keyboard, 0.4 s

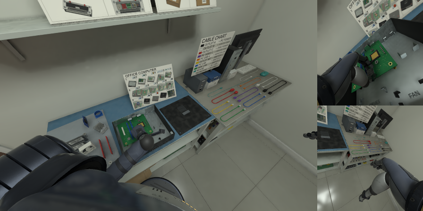R 513 354 106, 0 100 0, 37 0 93, 96, tips 15 -12 123, 21 106 124, 4 106 125, -13 107 122, -28 104 102. L -118 663 311, -12 99 12, 48 16 -86, 20, tips 14 -31 123, 24 -65 125, 5 -66 126, -10 -43 56, -22 -42 51. Base. Camera 726, 0 76 65, 100 0 0

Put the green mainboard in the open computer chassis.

L> f6 w2 q1 j1 x15
